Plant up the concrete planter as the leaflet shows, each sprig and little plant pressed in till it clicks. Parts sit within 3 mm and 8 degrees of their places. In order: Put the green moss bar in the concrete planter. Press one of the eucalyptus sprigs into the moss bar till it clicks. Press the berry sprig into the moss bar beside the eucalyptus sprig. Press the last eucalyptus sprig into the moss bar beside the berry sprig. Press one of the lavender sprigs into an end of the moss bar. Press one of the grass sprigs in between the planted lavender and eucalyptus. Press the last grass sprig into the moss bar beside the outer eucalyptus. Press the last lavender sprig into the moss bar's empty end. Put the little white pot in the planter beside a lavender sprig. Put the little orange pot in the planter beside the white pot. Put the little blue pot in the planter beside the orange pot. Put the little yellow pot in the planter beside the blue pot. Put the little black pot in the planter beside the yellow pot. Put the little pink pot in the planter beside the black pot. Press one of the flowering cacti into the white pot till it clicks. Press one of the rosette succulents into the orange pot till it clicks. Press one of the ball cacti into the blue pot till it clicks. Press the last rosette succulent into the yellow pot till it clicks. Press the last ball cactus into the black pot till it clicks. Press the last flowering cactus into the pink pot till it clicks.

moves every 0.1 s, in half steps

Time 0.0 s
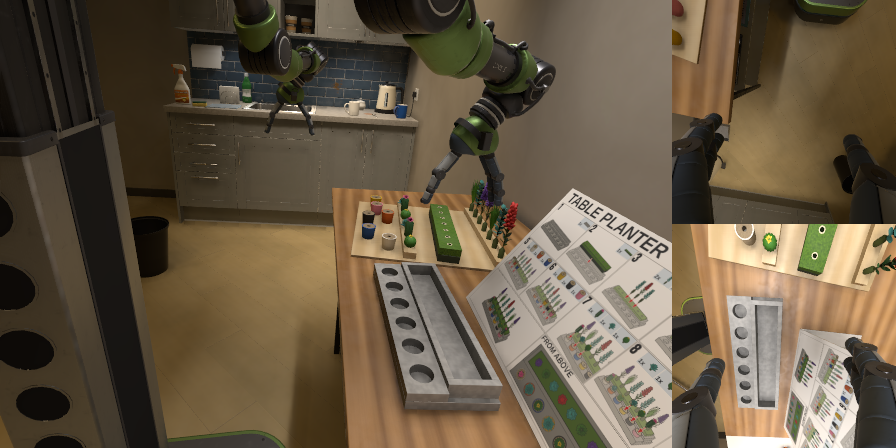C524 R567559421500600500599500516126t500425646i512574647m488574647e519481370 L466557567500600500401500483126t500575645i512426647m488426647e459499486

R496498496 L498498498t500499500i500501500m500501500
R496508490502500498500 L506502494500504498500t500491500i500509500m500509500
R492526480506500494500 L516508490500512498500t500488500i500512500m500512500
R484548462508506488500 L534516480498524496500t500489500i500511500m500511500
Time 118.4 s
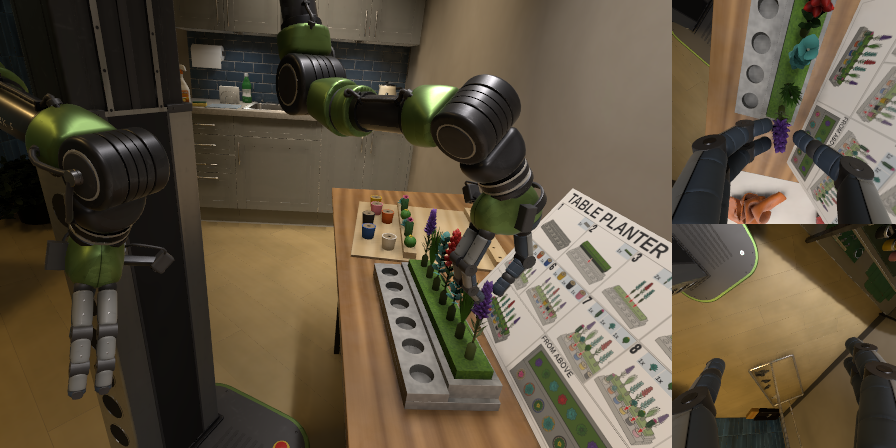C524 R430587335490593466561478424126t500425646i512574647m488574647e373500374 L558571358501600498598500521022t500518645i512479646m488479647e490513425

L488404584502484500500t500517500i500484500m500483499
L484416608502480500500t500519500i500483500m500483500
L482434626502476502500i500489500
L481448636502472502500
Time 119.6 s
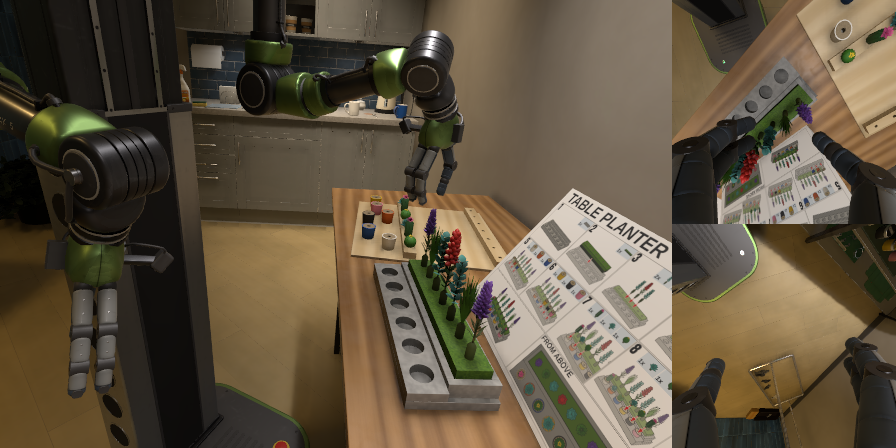C524 R430587335490593465561478424126t500425646i512574647m488574647e373500374 L550558421500600499572500570061t500540645i512461646m488461647e466518454

L482568626502454500500
L482578622502454500500
L482586618502452500500
L482588614502452500500
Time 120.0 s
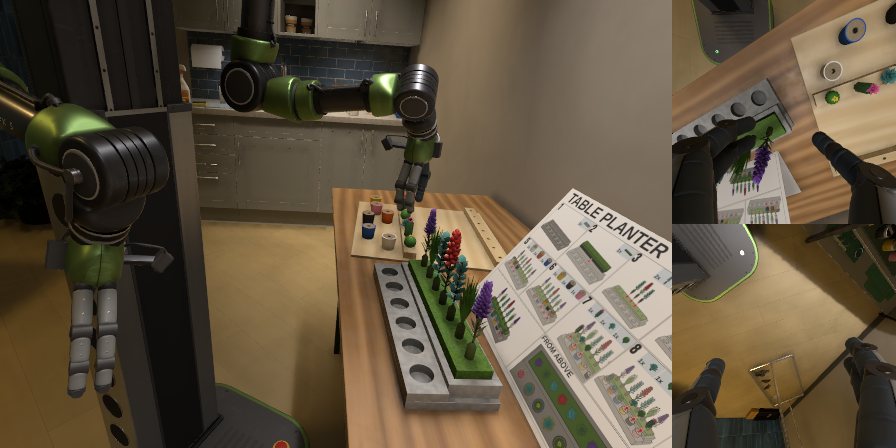C524 R430587335491593465561478424126t500425646i512574647m488574647e373500374 L547571441500600499551501586061t500540645i512461646m488461647e458517456

L484592612502452500500
L484592610502452500500
L484592608502452500500
L484588604502454500500
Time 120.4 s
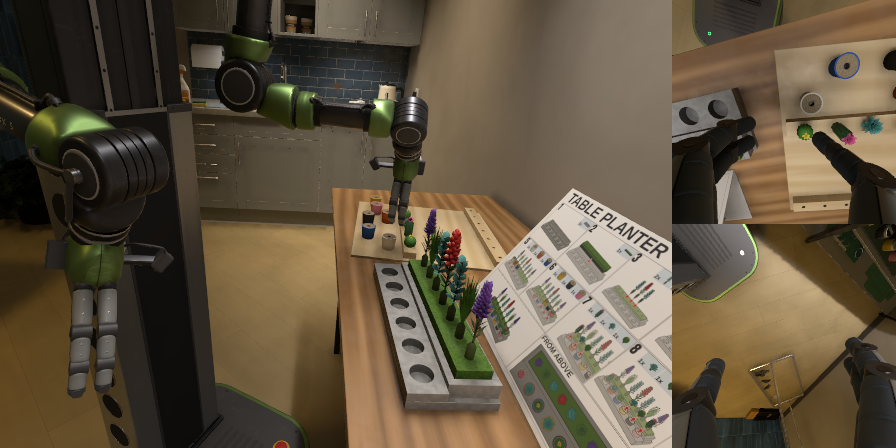C524 R430587335491593465561478424126t500425646i512574647m488574647e373500374 L544585459499600499526501597061t500540645i512461646m488461647e455516453

L488574588502462498500
L490556566502472498500
L496532540502482498500
L498516520
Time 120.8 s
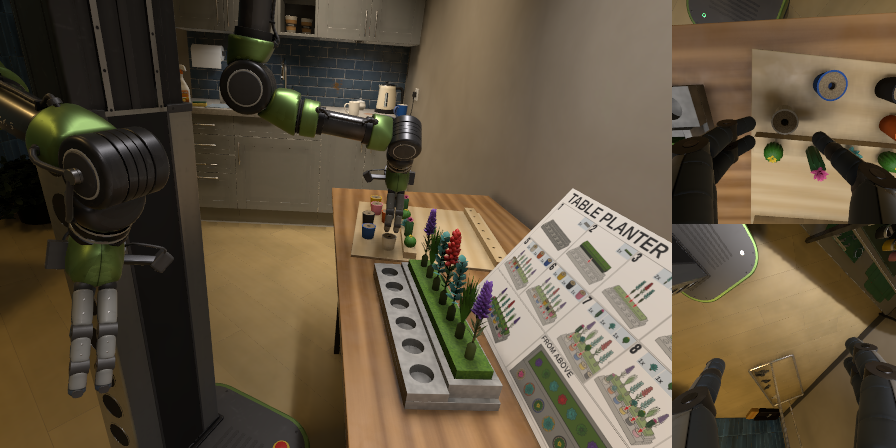C524 R430587335491593465561478424126t500425646i512574647m488574647e373500374 L543594469500600500511500599061t500540645i512461646m488461647e457517450

hold
hold
hold
hold
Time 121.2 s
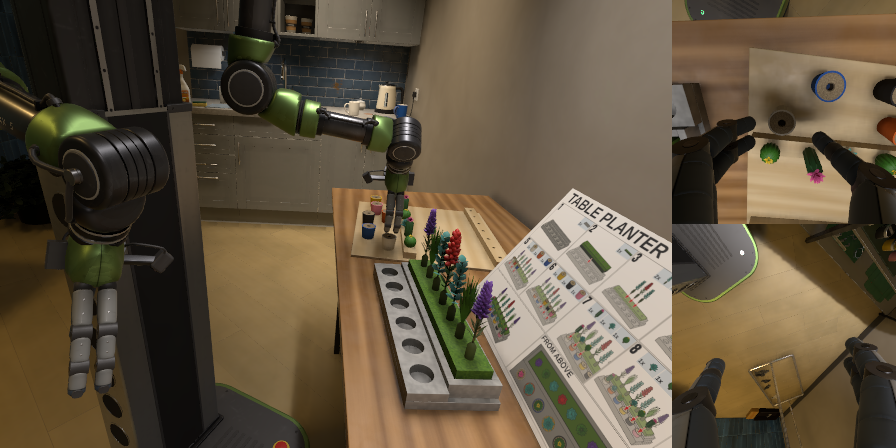C524 R430587335490593465561478424126t500425646i512574647m488574647e373500374 L543595470500600500510500600061t500540645i512461646m488461647e458517450

hold
hold
L500500498
hold
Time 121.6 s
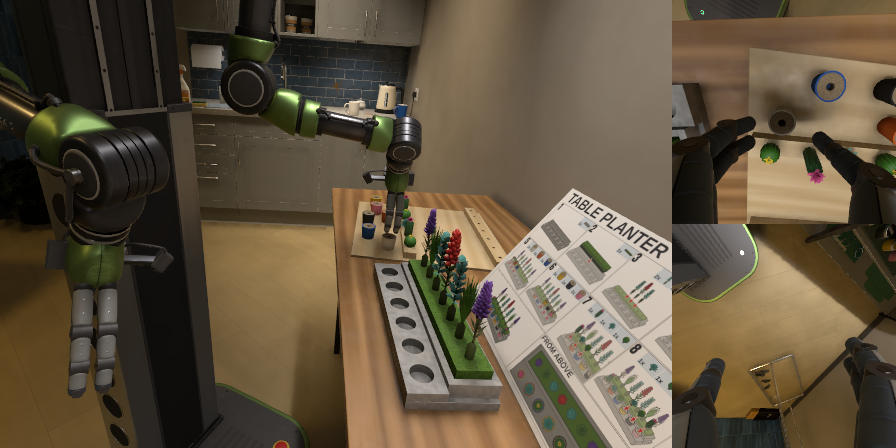C524 R430587335490593465561478424126t500425646i512574647m488574647e373500374 L543595470500600500510500600061t500540645i512461646m488461647e458517450

hold
hold
L500522498t500496500i500504500m500504500
L500542498500500502500t500495500i500505500m500505500
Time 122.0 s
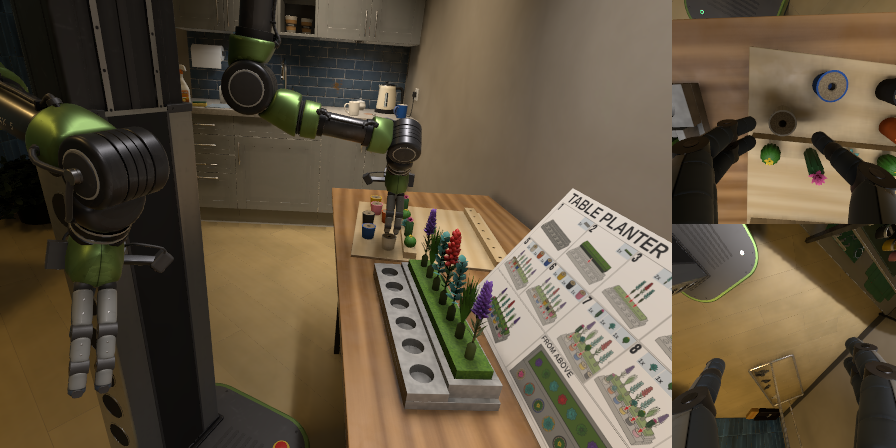C524 R430587335491593465561478424126t500425646i512574647m488574647e373500374 L543596470500600500510500600058t500538645i512463646m488463647e458517450

L500556498t500495500m500505500
L500556498t500495500i500505500m500505500
L500540498t500495500i500505500m500505500
Lt500495500i500505500m500505500
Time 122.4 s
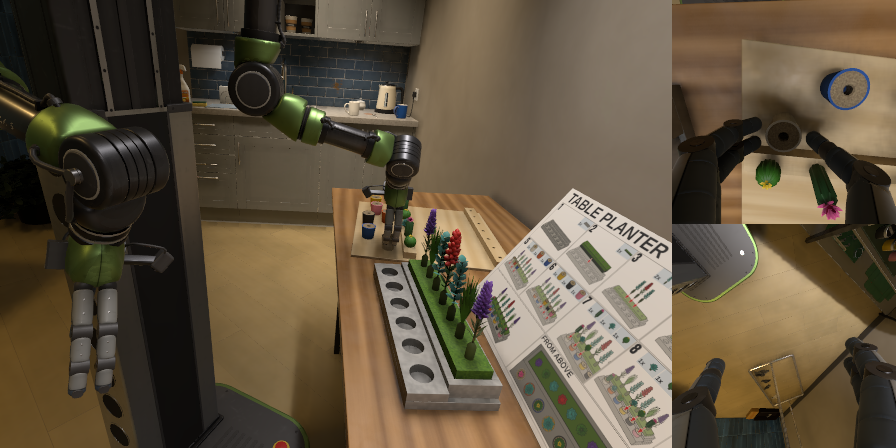C524 R430587335490593465561478424126t500425646i512574647m488574647e373500374 L543604469499600500510500600048t500533645i512468646m488468647e461517450

Lt500495500i500505500m500505500
Lt500495500i500505500m500505500
Lt500495500i500505500m500505500
Lt500495500i500505500m500505500
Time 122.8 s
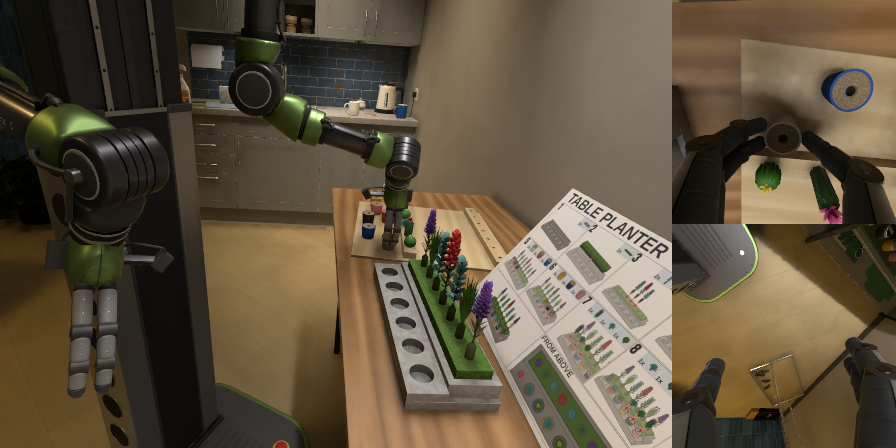C524 R430587335490593465561478424126t500425646i512574647m488574647e373500374 L543605469499600500510500600035t500526646i512474646m488474647e462517450

Lt500495500i500505500m500505500
Lt500499500i500501500m500505500
Lt500497499i500502499m500502499
Lt500491497i500506498m500506498
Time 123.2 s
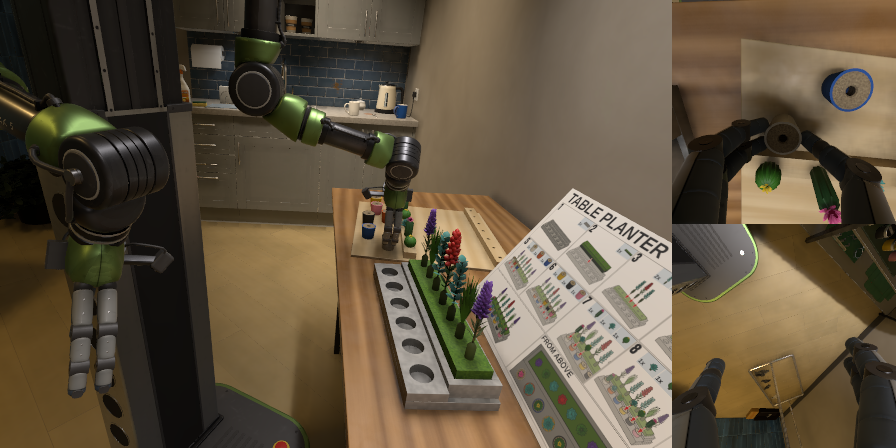C524 R430587335490593465561478424126t500425646i512574647m488574647e373500374 L543605469499600500510500600032t500525646i512475646m488476647e462517450

L500490500t500485495i500510497m500510497
L500478500t500484494i500511497m500512496
L500462500t500486495i500512497
L498454500
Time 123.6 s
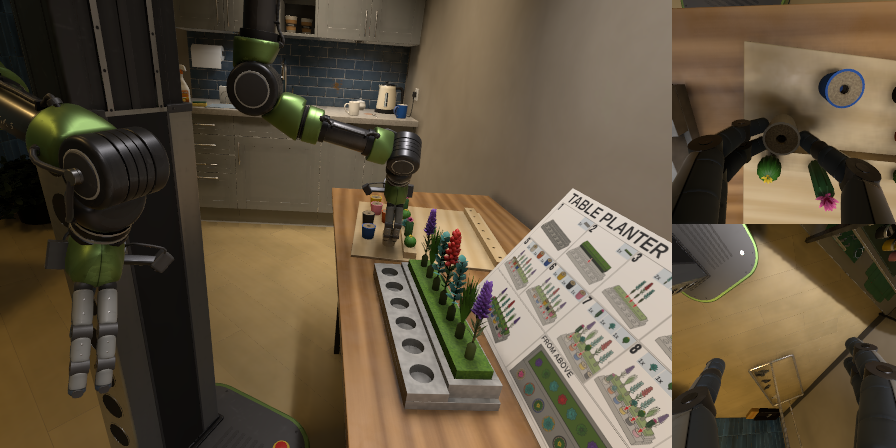C524 R430587335490593465561478424126t500425646i512574647m488574647e373500374 L543601469500600500510500600029t500523644i512476646m488476647e461517450

L498462500
hold
hold
hold
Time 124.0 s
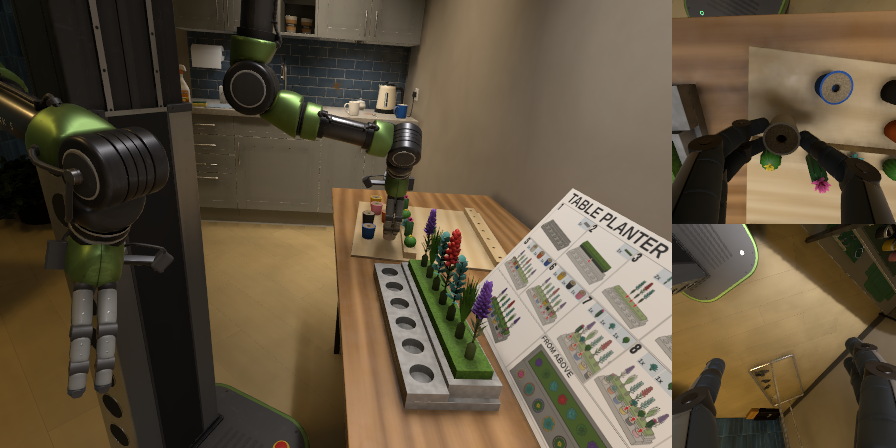C524 R430587335491593465561478424126t500425646i512574647m488574647e373500374 L543598469500600500510500600029t500523644i512476646m488477646e459517450

hold
L498488484498504500500
L496476464498510500500
L490474428498518502500
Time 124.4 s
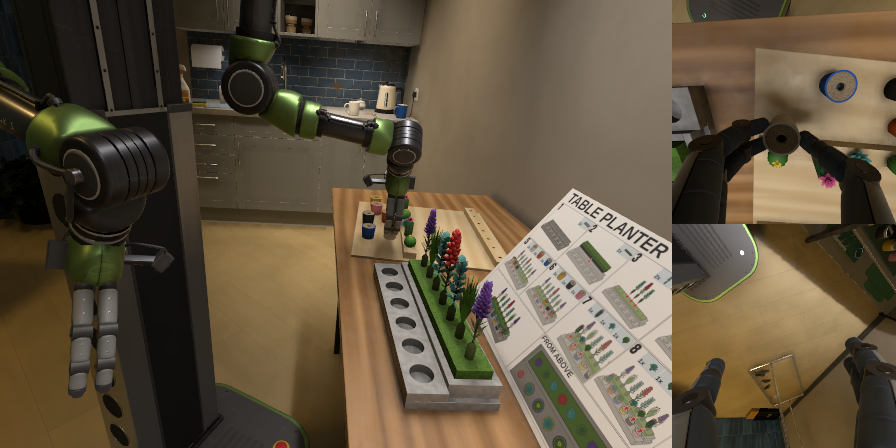C524 R430587335490593465561478424126t500425646i512574647m488574647e373500374 L543595466499600500513500599029t500523644i512476646m488477646e458517450

L486480400498526502500
L484490378498532502500
L481498366498536500500
L481502364496538500500
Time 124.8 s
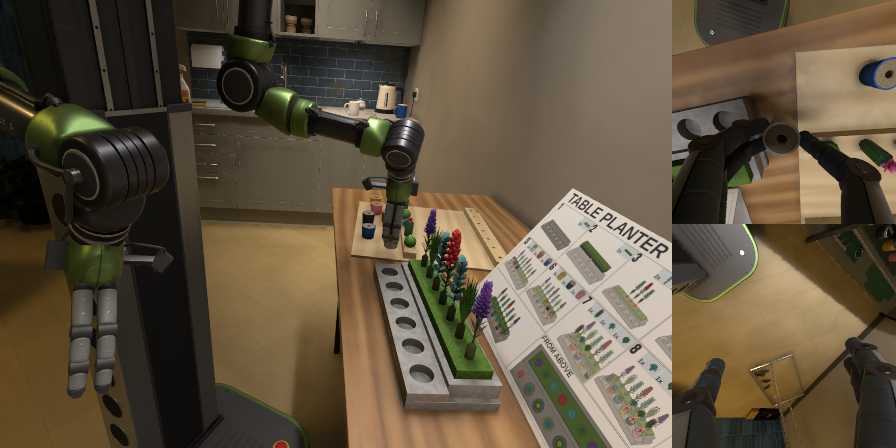C524 R430587335490593465561478424126t500425646i512574647m488574647e373500374 L540594447499600500530500595029t500523644i512476646m488477646e456516455

L481506370496538502500
L486506392496532502500
L488504418496524502500
L492502448
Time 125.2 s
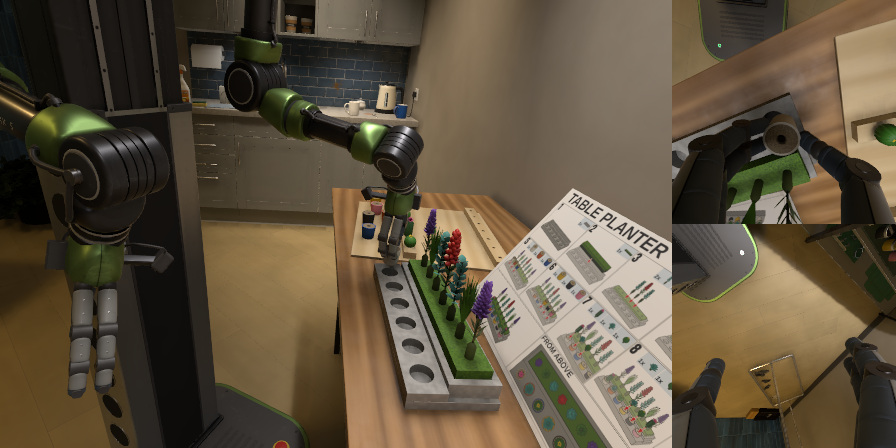C524 R430587335490593465561478424126t500425646i512574647m488574647e373500374 L538595431498600499545502589029t500523644i512476646m488477646e459517458

hold
hold
hold
L500500500498500500500
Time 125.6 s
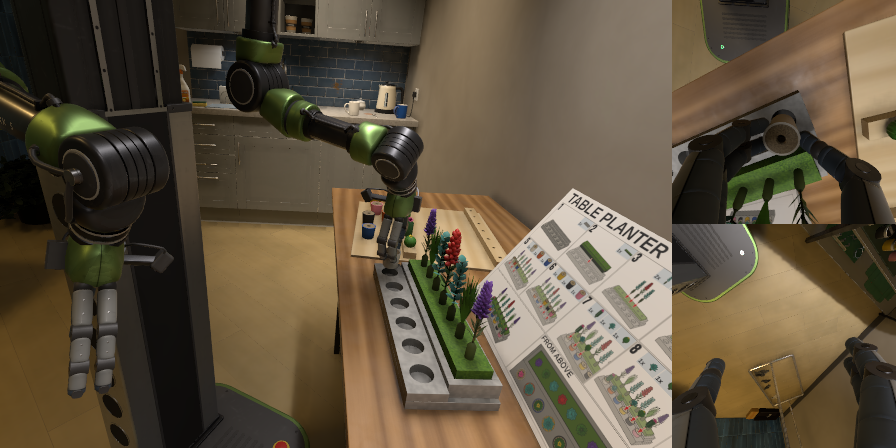C524 R430587335490593465561478424126t500425646i512574647m488574647e373500374 L538595428498600498547503588029t500523644i512476646m488477646e460517458

hold
hold
L500502500
L500504500
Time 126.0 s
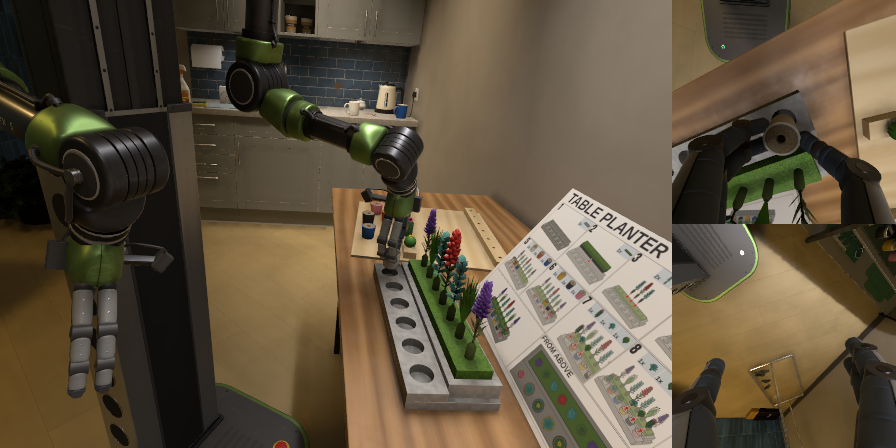C524 R430587335490593465561478424126t500425646i512574647m488574647e373500374 L538595428498600497547503588029t500523644i512476646m488477646e460517458

L500508500
L500510500
L500512502
L500512502
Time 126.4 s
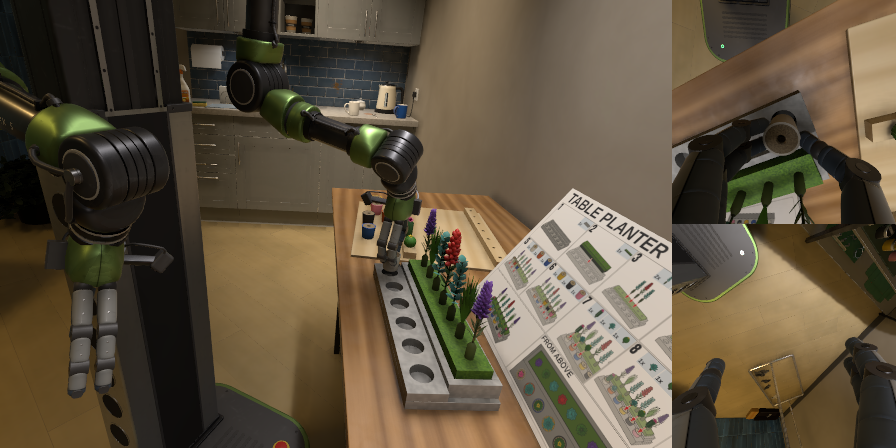C524 R430587335490593465561478424126t500425646i512574647m488574647e373500374 L538597428498600497547503588029t500523644i512476646m488477646e460517457

L500512500
L500512500
L500512500
L500514500
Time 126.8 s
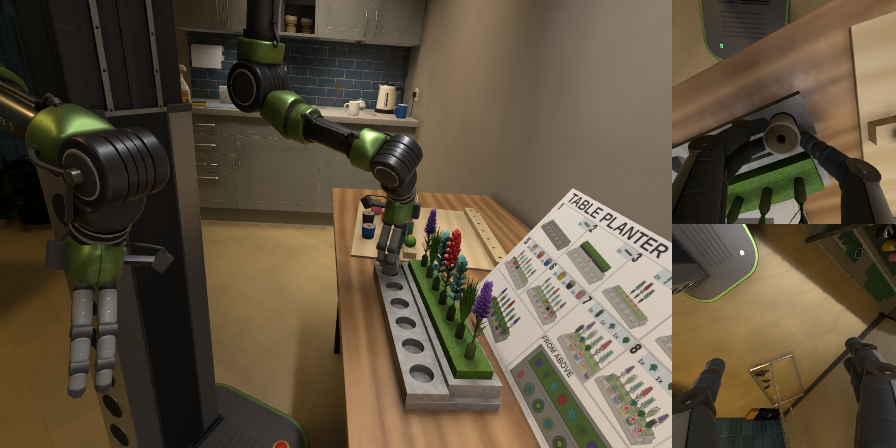C524 R430587335490593465561478424126t500425646i512574647m488574647e373500374 L538599428498600497547503588029t500523644i512476646m488477646e461517457

L500514500
L500514500
L500514500t500488496i500513496m500513496
L500514500
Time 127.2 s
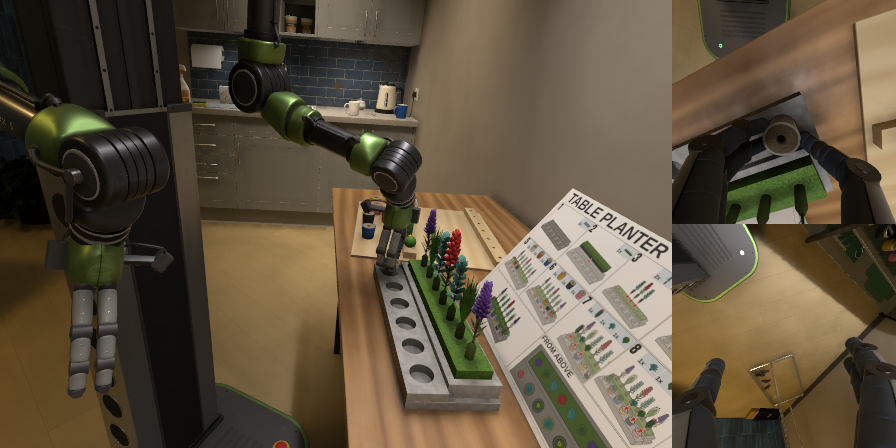C524 R430587335490593465561478424126t500425646i512574647m488574647e373500374 L538601428498600498547503588029t500523644i512476646m488477646e462517457

L500512500
L500512500
L500514500
L500514500
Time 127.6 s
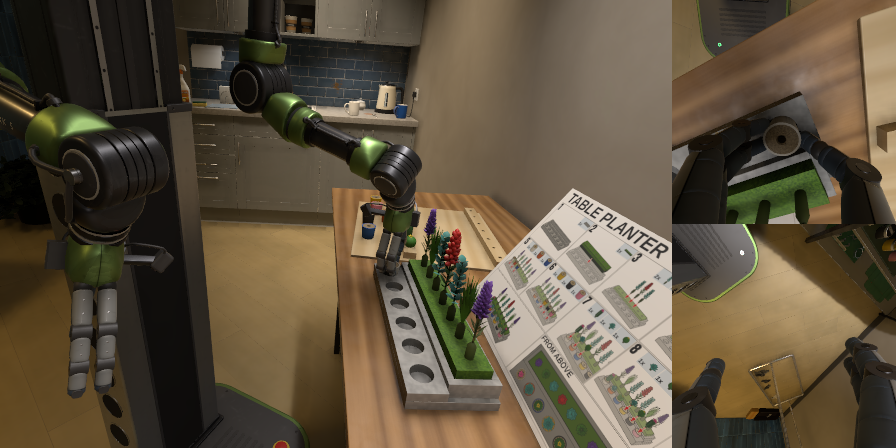C524 R430587335491593465561478424126t500425646i512574647m488574647e373500374 L538603428498600497547503588029t500523644i512476646m488477646e462517456

L500498500
hold
L500498502
hold
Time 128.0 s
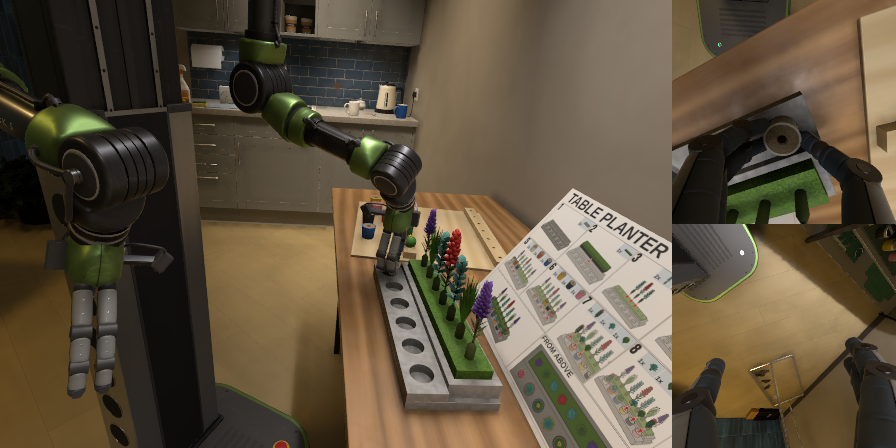C524 R430587335491593465561478424126t500425646i512574647m488574647e373500374 L538603428498600497547503588029t500523644i512477646m488477646e462517456

hold
hold
L498500500t500489498i500509498m500509498
Lt500496499i500504499m500504499
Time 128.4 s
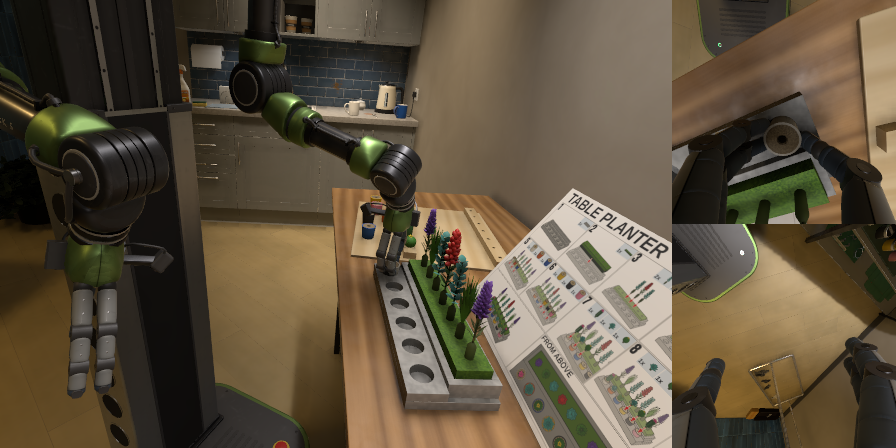C524 R430587335491593465561478424126t500425646i512574647m488574647e373500374 L538603428498600497547503588030t500524645i512477646m488477646e462517456

Lt500501500i500499500m500499500
Lt500502500i500498500m500498500
Lt500503500i500497500m500497500
Lt500504500i500496500m500496500
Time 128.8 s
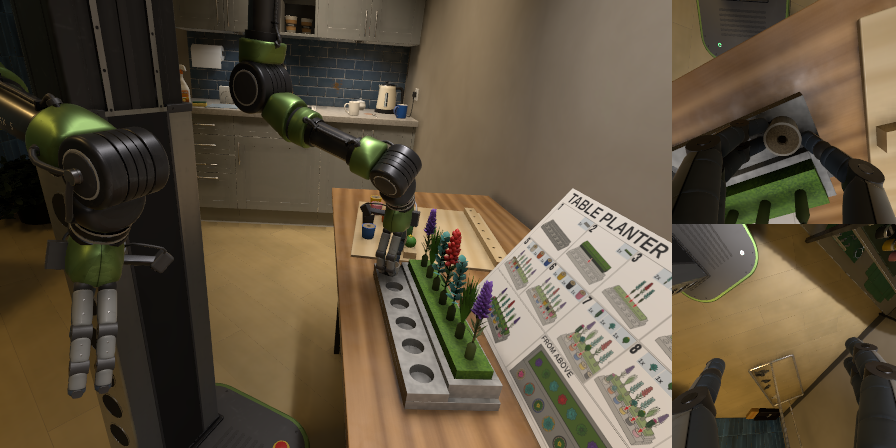C524 R430587335490593465561478424126t500425646i512574647m488574647e373500374 L538603428498600498547503588035t500527645i512474646m488474646e462517456

Lt500511500i500489500m500488500
Lt500512500i500488500m500488500
Lm500490500
hold
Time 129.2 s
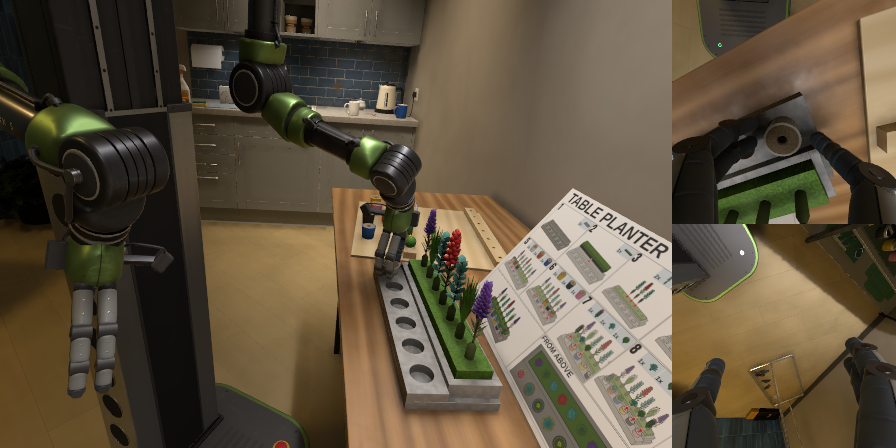C524 R430587335490593465561478424126t500425646i512574647m488574647e373500374 L538603428498600497547503588059t500538645i512463646m488463646e462517456

hold
hold
hold
L500498500
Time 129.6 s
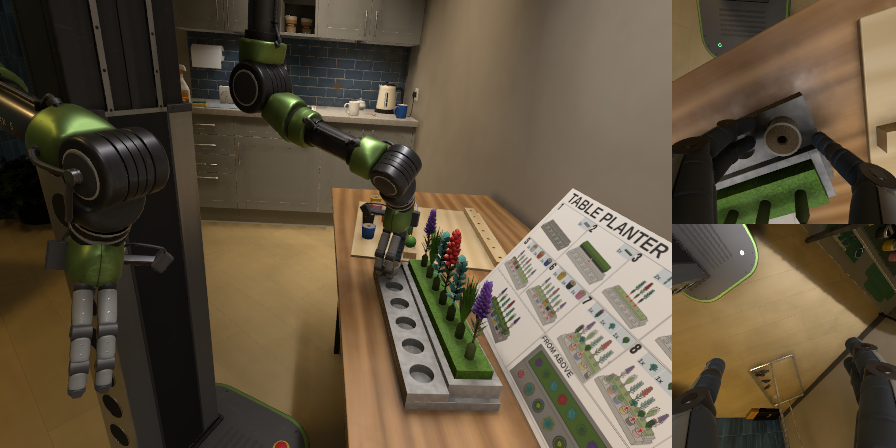C524 R430587335490593465561478424126t500425646i512574647m488574647e373500374 L538603428498600497547503588060t500539645i512462646m488462646e462517456

L500496500
L500486502
L500476504
L500468516500498500500
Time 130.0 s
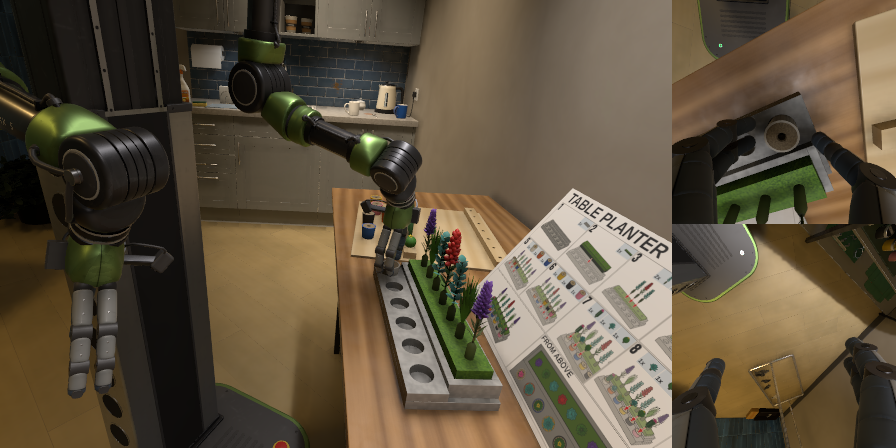C524 R430587335490593465561478424126t500425646i512574647m488574647e373500374 L538601428498600497547503588060t500539645i512462646m488462646e462517457

L504464534500496500500
L508466568502490500500
L512470600502484500500
L514476624502480498500
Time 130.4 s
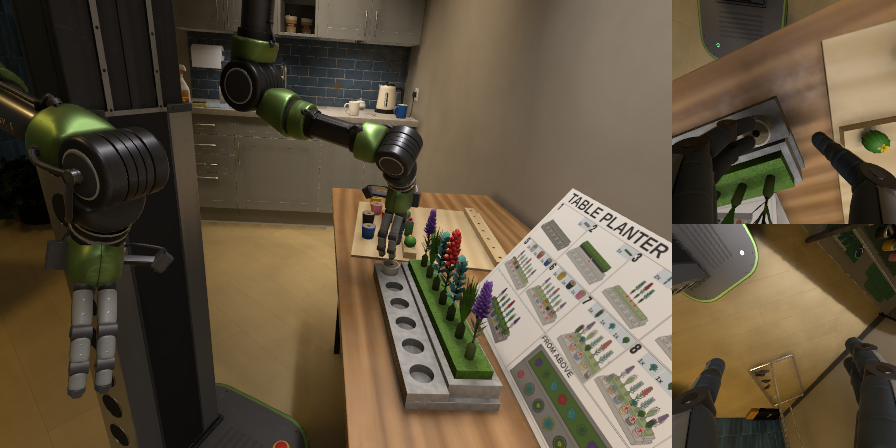C524 R430587335491593465561478424126t500425646i512574647m488574647e373500374 L540595439498600497542503591061t500539645i512462646m488461646e457517457

L517480634502478498500
L515484640502478498500
L515488642504478498500
L517490642504480498500
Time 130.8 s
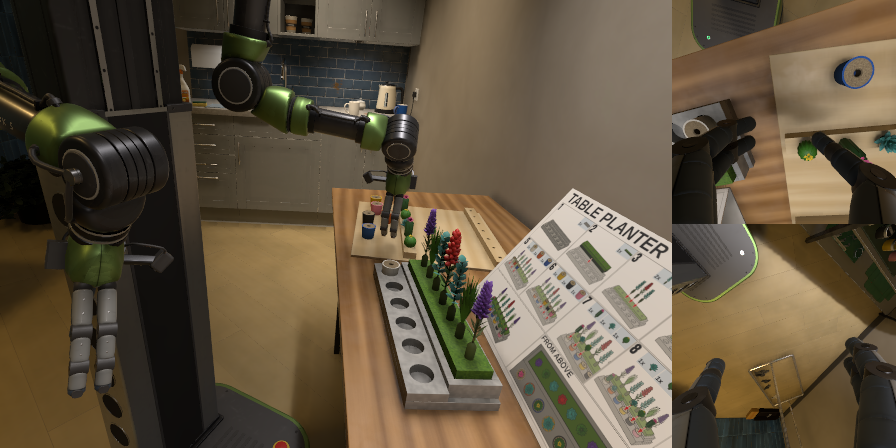C524 R430587335491593465561478424126t500425646i512574647m488574647e373500374 L542593459498600497532503595061t500539645i512462646m488461646e454516452

L517490642504482498500
L517492642504486500500
L517494644504490500500
L517496644504492500500
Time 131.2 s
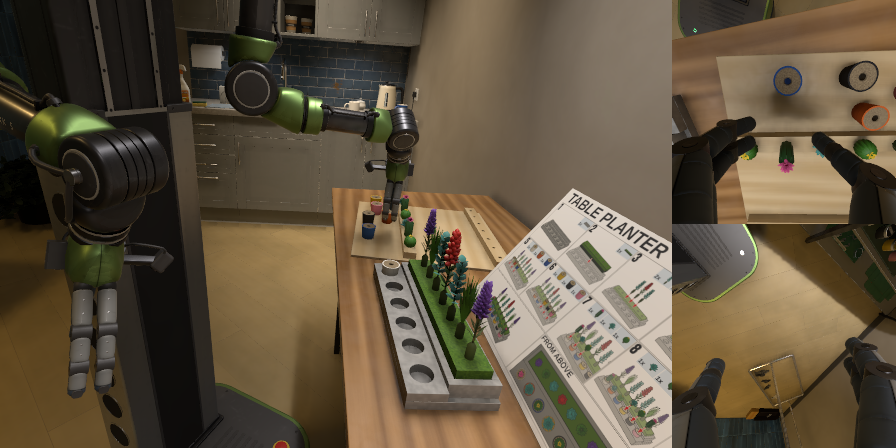C524 R430587335491593465561478424126t500425646i512574647m488574647e373500374 L545592485499600498523502597061t500539645i512462646m488461646e459517447

L517498644
L517502640504498498500
L517506634
L512514610504502498500
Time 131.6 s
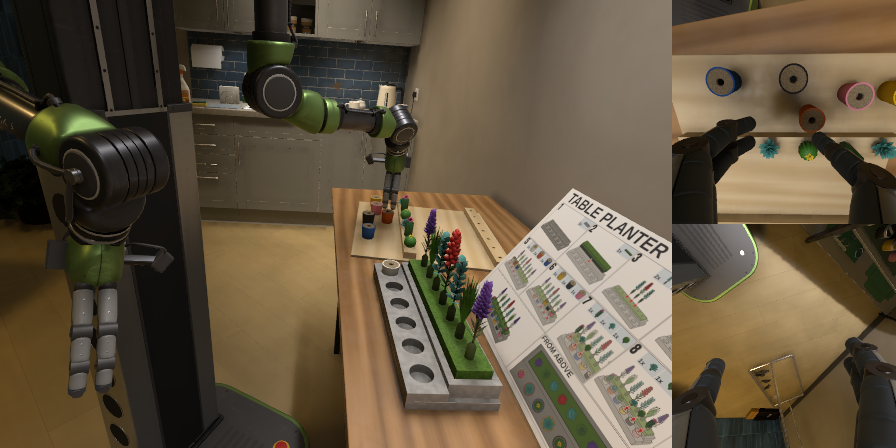C524 R430587335491593465561478424126t500425646i512574647m488574647e373500374 L547592507500600499522501598061t500539645i512462646m488461646e469518449

L510520582
L506518548
L502510522502502500500
hold
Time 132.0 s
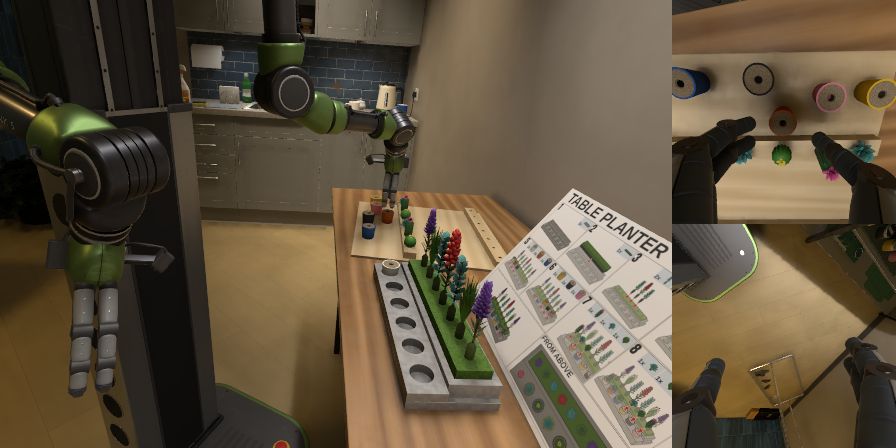C524 R430587335490593465561478424126t500425646i512574647m488574647e373500374 L548595515500600500523500597061t500539645i512462646m488461646e474518452

hold
hold
L500520498t500497500i500503500m500503500
L502542496t500495500i500505500m500505500
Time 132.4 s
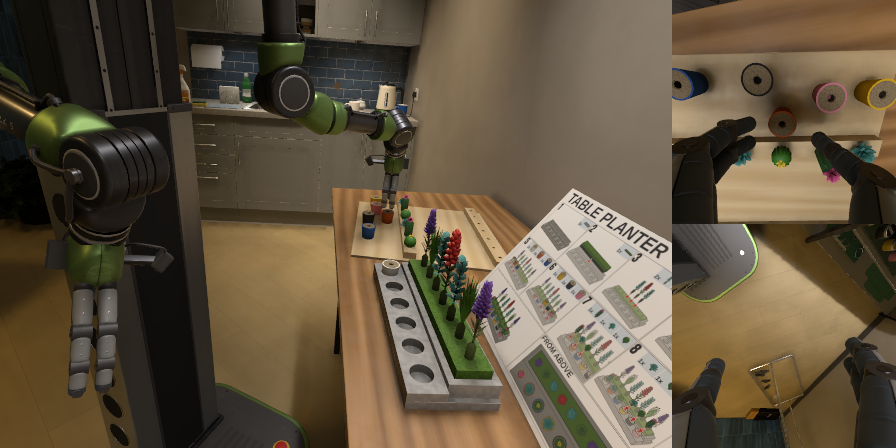C524 R430587335490593465561478424126t500425646i512574647m488574647e373500374 L548597515500600500523500597058t500538645i512463646m488462646e475518452

L502556496
L500554498t500495500i500505500m500505500
L498538498t500496500i500504500m500505500
Lt500496500i500504500m500505500
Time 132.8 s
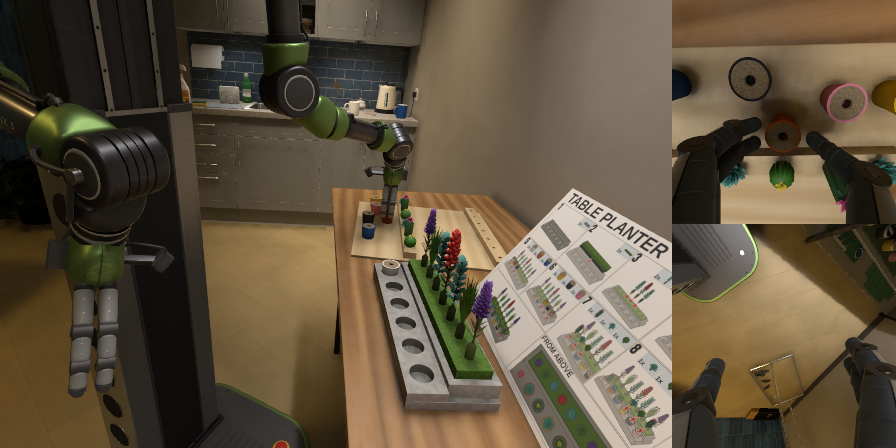C524 R430587335490593465561478424126t500425646i512574647m488574647e373500374 L548605515499600500523500597047t500532645i512468646m488468647e477518454

Lt500496500i500504500m500505500
Lt500496500i500504500m500505500
Lt500496500i500504500m500505500
Lt500496500i500504500m500505500
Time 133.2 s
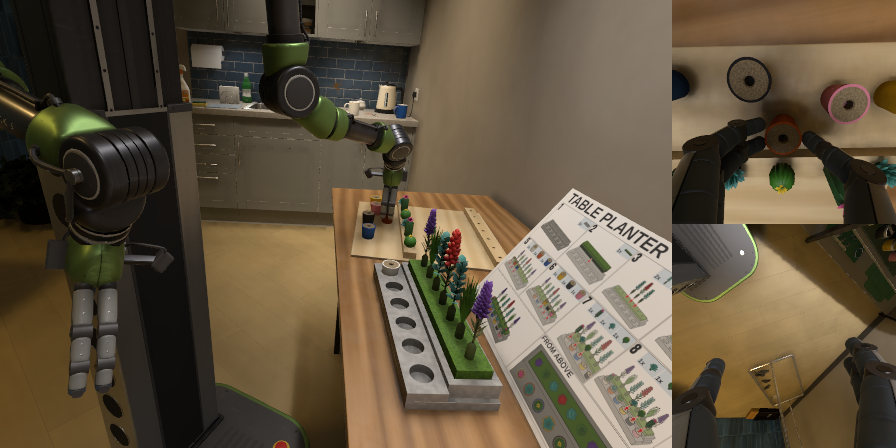C524 R430587335490593465561478424126t500425646i512574647m488574647e373500374 L548605515500600500523500597039t500528645i512472646m488473647e477518454

L500500500t500496500i500504500m500505500
L500498500t500496500i500504500m500505500
L500488500t500501500i500504500m500501500
L500476498i500504501m500499500
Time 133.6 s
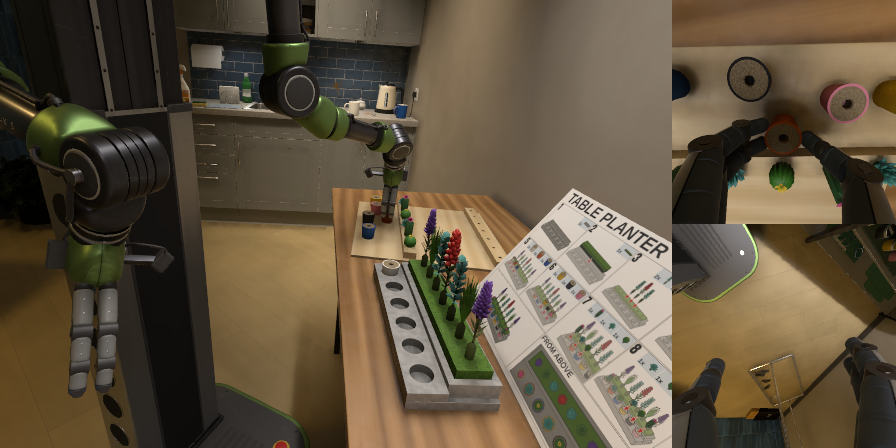C524 R430587335490593465561478424126t500425646i512574647m488574647e373500374 L548604515500600500523500597034t500527645i512476646m488476647e477518454

L500462498t500497499i500501500m500503499
L500454500t500490498i500503499m500507498
L498464500t500489498i500504498m500508498
L498478500t500492498m500507498
